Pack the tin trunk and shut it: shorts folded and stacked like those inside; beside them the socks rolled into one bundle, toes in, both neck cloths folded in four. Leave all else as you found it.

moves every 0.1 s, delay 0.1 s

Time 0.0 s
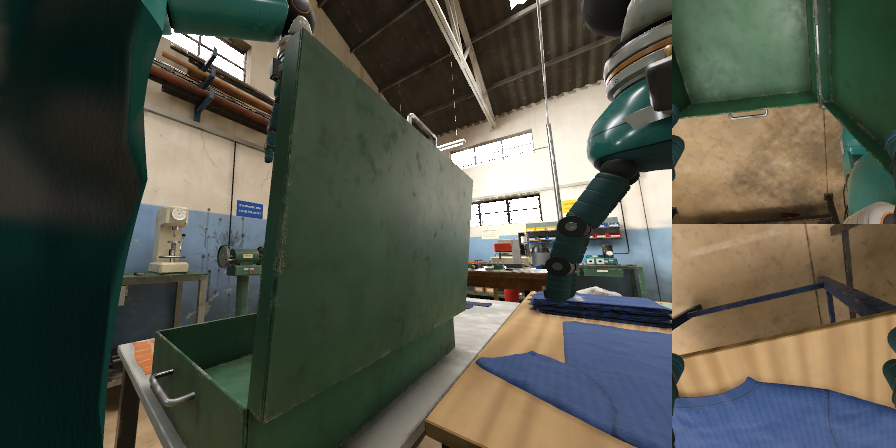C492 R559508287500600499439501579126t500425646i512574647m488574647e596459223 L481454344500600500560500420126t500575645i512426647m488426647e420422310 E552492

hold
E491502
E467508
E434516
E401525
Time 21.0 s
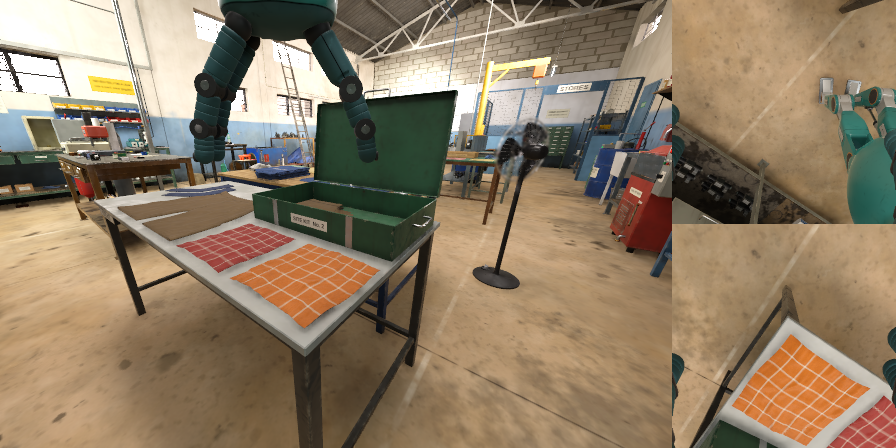C520 R488503307500600500400500500126t500425646i512574647m488574647e555466285 L395450279499600500600501500126t500575645i512426647m488426647e386415209 E500520

B501540451
B502539452
B502539453
B502539454
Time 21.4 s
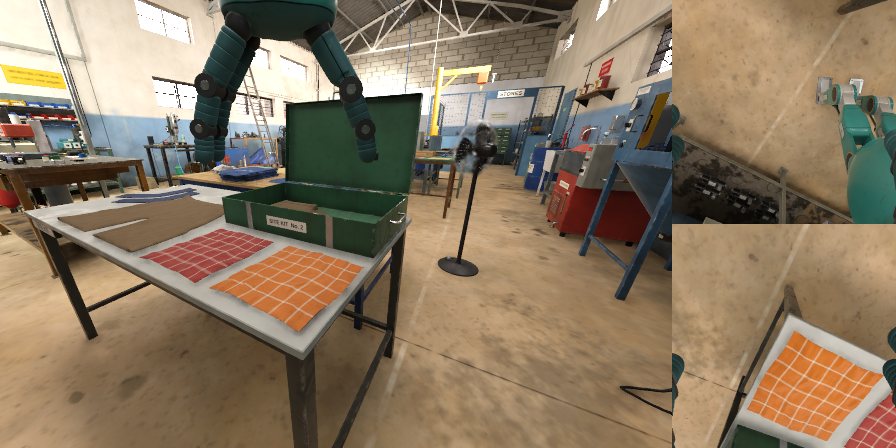C520 R488503307501600500400501500126t500425646i512574647m488574647e555466285 L395450279500600500600500500126t500575645i512426647m488426647e386415209 E500520

B501538455
B501536456
B501535457
B502534458
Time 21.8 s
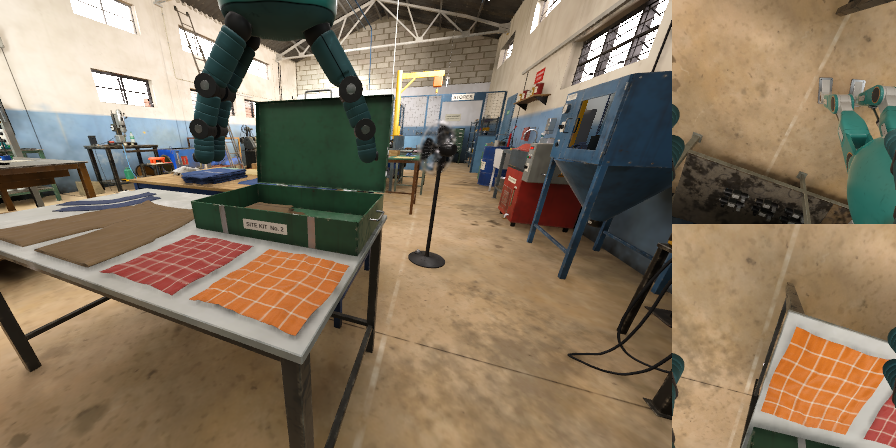C520 R488503307501600500400501500126t500425646i512574647m488574647e555466285 L395450279500600500600500500126t500575645i512426647m488426647e387415209 E500520

B502533460
B501532461
B501531463
B501529465
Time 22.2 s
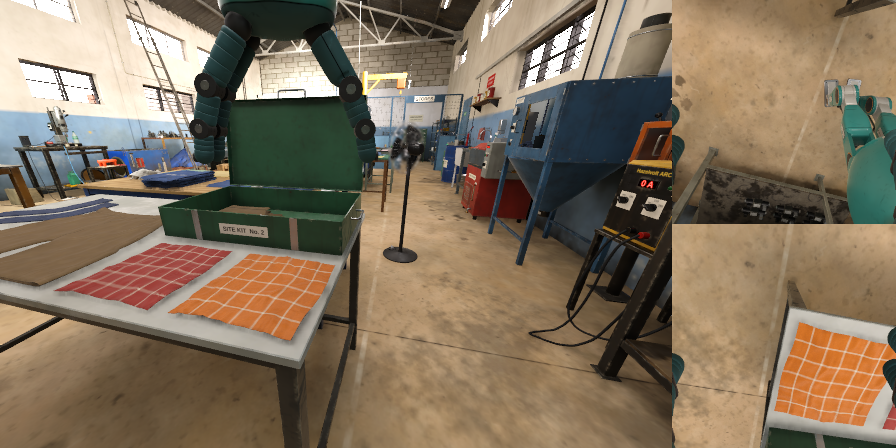C520 R488503307501600500400501500126t500425646i512574647m488574647e555466284 L395450279500600500600500500126t500575645i512426647m488426647e387415209 E500520

B501528467
B501526468
B500524471
B500522473
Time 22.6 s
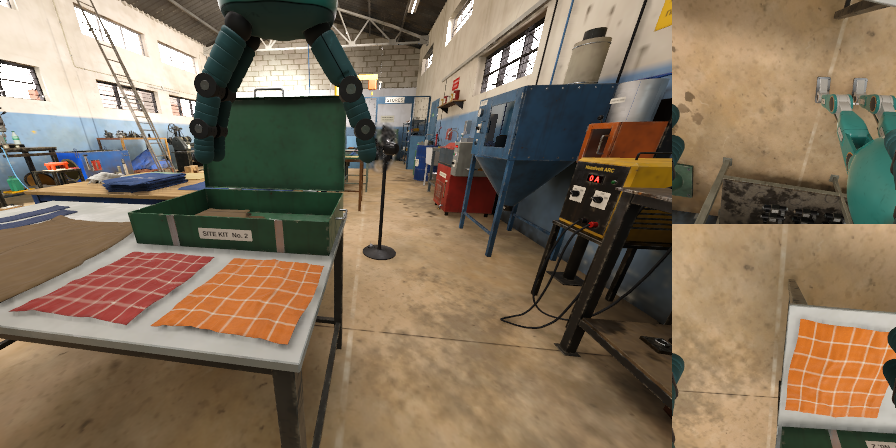C520 R488503307501600500400501500126t500425646i512574647m488574647e555466285 L395450279500600500600500500126t500575645i512426647m488426647e387415209 E500520

B500520475
B501518477
B501517480
B500515483
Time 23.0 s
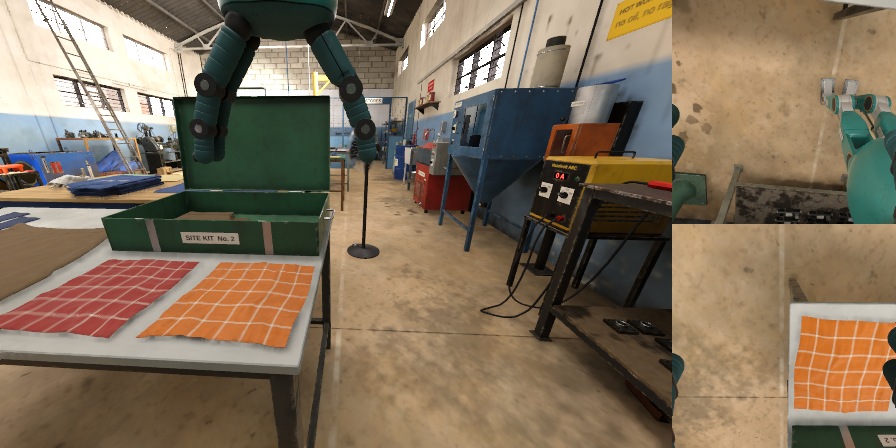C520 R488503307501600500400501500126t500425646i512574647m488574647e555466285 L395450279500600500600500500126t500575645i512426647m488426647e387415209 E500520

B500513485
B500511487
B500508490
B500506492
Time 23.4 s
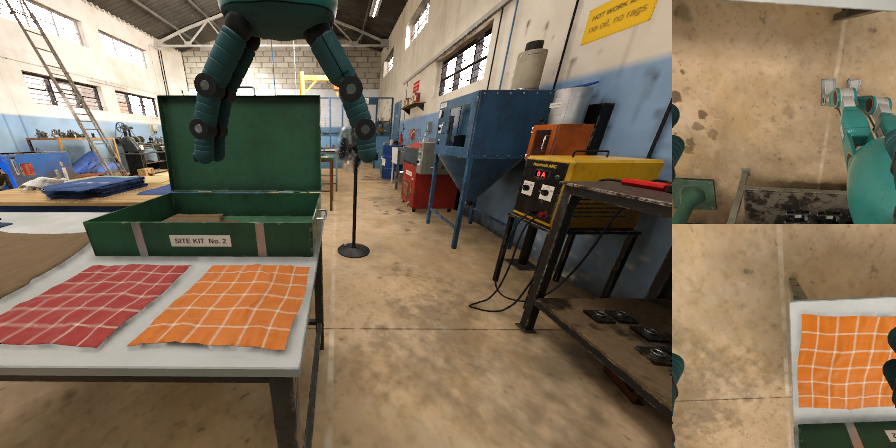C520 R488503307501600500400501500126t500425646i512574647m488574647e555466285 L395450279500600500600500500126t500575645i512426647m488426647e387415209 E500520

B500504495
B500502497
B500501499
B500502500
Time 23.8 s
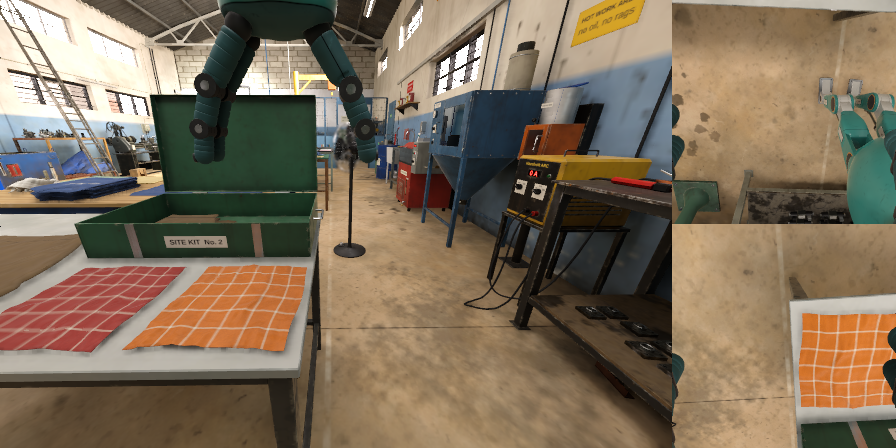C520 R488503307501600500400501500126t500425646i512574647m488574647e555466285 L395450279500600500600500500126t500575645i512426647m488426647e387415209 E500520

B501505500
B501507500
B501510500
B501512500
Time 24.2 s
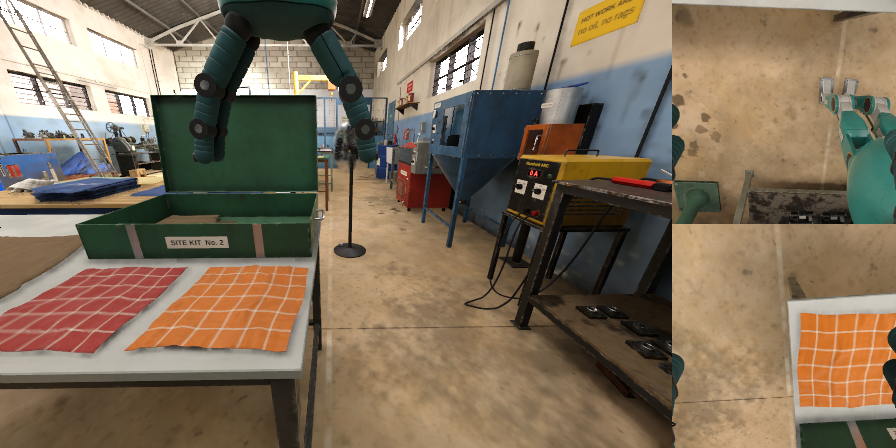C520 R488503307501600500400501500126t500425646i512574647m488574647e555466285 L395450279500600500600500500126t500575645i512426647m488426647e386415209 E500520

B501514500
B502516500
B502518500
B502520500
